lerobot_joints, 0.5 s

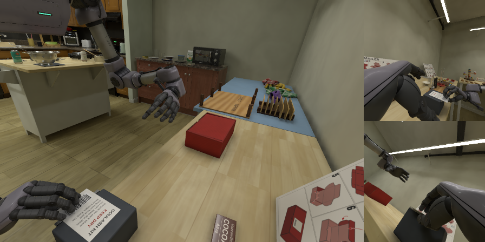R joints -10 19 84 136 -55 -119, 430 -157 899, 62 66 -42, 29 31 91, 10, tips 15 34 124, 21 57 125, 5 61 125, -12 59 121, -30 58 110. L joints 3 19 105 97 -71 -25, 438 115 1022, -19 -84 -51, -72 47 -51, 96, tips 15 12 123, 26 -105 125, 5 -106 126, -16 -106 122, -39 -101 104. Torso joints 554. Base. Camera 745 -273 1241, -39 81 -44, 88 47 7
{"right_j1.pos": -10.1, "right_j2.pos": 19.2, "right_j3.pos": 84.5, "right_j4.pos": 136.4, "right_j5.pos": -55.1, "right_j6.pos": -118.5, "right_grip.pos": 11, "right_thumb_x.pos": 15.1, "right_thumb_y.pos": 33.8, "right_thumb_z.pos": 124.0, "right_index_x.pos": 21.4, "right_index_y.pos": 57.5, "right_index_z.pos": 125.5, "right_middle_x.pos": 5.0, "right_middle_y.pos": 60.8, "right_middle_z.pos": 125.2, "right_ring_x.pos": -11.8, "right_ring_y.pos": 58.5, "right_ring_z.pos": 121.5, "right_little_x.pos": -30.4, "right_little_y.pos": 58.2, "right_little_z.pos": 109.6, "left_j1.pos": 2.9, "left_j2.pos": 19.2, "left_j3.pos": 105.0, "left_j4.pos": 97.5, "left_j5.pos": -71.2, "left_j6.pos": -25.3, "left_grip.pos": 100, "left_thumb_x.pos": 14.6, "left_thumb_y.pos": 12.5, "left_thumb_z.pos": 122.8, "left_index_x.pos": 25.9, "left_index_y.pos": -105.2, "left_index_z.pos": 124.5, "left_middle_x.pos": 5.0, "left_middle_y.pos": -106.1, "left_middle_z.pos": 125.6, "left_ring_x.pos": -16.1, "left_ring_y.pos": -106.1, "left_ring_z.pos": 121.6, "left_little_x.pos": -39.5, "left_little_y.pos": -101.0, "left_little_z.pos": 103.8, "t1.pos": 553.8, "forward.pos": 0.0, "left.pos": 0.0, "turn_left.pos": 0.0}

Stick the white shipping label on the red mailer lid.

{"right_j1.pos": -10.1, "right_j2.pos": 19.2, "right_j3.pos": 84.5, "right_j4.pos": 136.5, "right_j5.pos": -55.1, "right_j6.pos": -118.5, "right_grip.pos": 1, "right_thumb_x.pos": 15.2, "right_thumb_y.pos": 37.8, "right_thumb_z.pos": 124.0, "right_index_x.pos": 20.9, "right_index_y.pos": 52.3, "right_index_z.pos": 124.8, "right_middle_x.pos": 5.0, "right_middle_y.pos": 51.0, "right_middle_z.pos": 125.3, "right_ring_x.pos": -11.5, "right_ring_y.pos": 50.7, "right_ring_z.pos": 121.5, "right_little_x.pos": -29.4, "right_little_y.pos": 52.2, "right_little_z.pos": 109.6, "left_j1.pos": 2.9, "left_j2.pos": 19.1, "left_j3.pos": 105.0, "left_j4.pos": 97.5, "left_j5.pos": -71.2, "left_j6.pos": -25.3, "left_grip.pos": 100, "left_thumb_x.pos": 14.7, "left_thumb_y.pos": 12.6, "left_thumb_z.pos": 123.2, "left_index_x.pos": 25.8, "left_index_y.pos": -104.4, "left_index_z.pos": 124.7, "left_middle_x.pos": 5.0, "left_middle_y.pos": -105.9, "left_middle_z.pos": 125.6, "left_ring_x.pos": -16.3, "left_ring_y.pos": -105.9, "left_ring_z.pos": 121.6, "left_little_x.pos": -39.3, "left_little_y.pos": -102.6, "left_little_z.pos": 103.3, "t1.pos": 553.8, "forward.pos": 0.0, "left.pos": 0.1, "turn_left.pos": 0.0}
